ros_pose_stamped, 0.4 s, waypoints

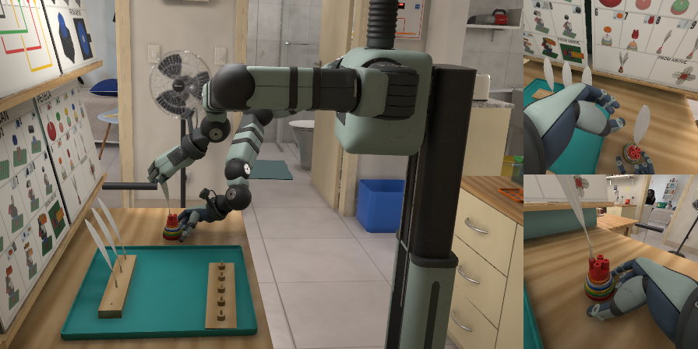R 531 -113 810, 61 36 -70, 50 -87 0, 44, tips 14 0 104, 13 79 105, 6 36 62, -8 34 55. L 560 -31 997, 35 -65 -67, -71 -65 25, 18, tips 13 -24 104, 20 -54 105, 5 -54 105, -8 -34 55. Base. Camera 325 1256 1364, -1 -96 -27, -100 0 4
right_pose: {position: {x: 0.5313, y: -0.1130, z: 0.8100}, orientation: {x: -0.892, y: -0.238, z: -0.371, w: 0.102}}
right_gripper: {position: 0.0445}
right_thumb: {thumb_x: 0.0137, thumb_y: 0.0004, thumb_z: 0.1045}
right_index: {index_x: 0.0133, index_y: 0.0789, index_z: 0.1053}
right_middle: {middle_x: 0.0055, middle_y: 0.0361, middle_z: 0.0623}
right_ring: {ring_x: -0.0084, ring_y: 0.0339, ring_z: 0.0554}
left_pose: {position: {x: 0.5603, y: -0.0307, z: 0.9975}, orientation: {x: 0.856, y: -0.323, z: 0.306, w: 0.263}}
left_gripper: {position: 0.0175}
left_thumb: {thumb_x: 0.0126, thumb_y: -0.0242, thumb_z: 0.1041}
left_index: {index_x: 0.0202, index_y: -0.0542, index_z: 0.1055}
left_middle: {middle_x: 0.0051, middle_y: -0.0544, middle_z: 0.1049}
left_ring: {ring_x: -0.0083, ring_y: -0.0340, ring_z: 0.0554}
base: {forward: 0.0000, left: 0.0000, turn_left: 0.000}

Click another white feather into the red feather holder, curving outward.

right_pose: {position: {x: 0.5353, y: -0.1150, z: 0.8100}, orientation: {x: -0.844, y: -0.376, z: -0.348, w: 0.158}}
right_gripper: {position: 0.0442}
right_thumb: {thumb_x: 0.0127, thumb_y: -0.0001, thumb_z: 0.1045}
right_index: {index_x: 0.0121, index_y: 0.0769, index_z: 0.1053}
right_middle: {middle_x: 0.0056, middle_y: 0.0362, middle_z: 0.0617}
right_ring: {ring_x: -0.0084, ring_y: 0.0339, ring_z: 0.0546}
left_pose: {position: {x: 0.5804, y: 0.0692, z: 0.9975}, orientation: {x: 0.832, y: -0.382, z: 0.264, w: 0.303}}
left_gripper: {position: 0.0174}
left_thumb: {thumb_x: 0.0126, thumb_y: -0.0240, thumb_z: 0.1041}
left_index: {index_x: 0.0202, index_y: -0.0546, index_z: 0.1057}
left_middle: {middle_x: 0.0051, middle_y: -0.0538, middle_z: 0.1051}
left_ring: {ring_x: -0.0083, ring_y: -0.0340, ring_z: 0.0547}
base: {forward: -0.0001, left: -0.0004, turn_left: 0.000}
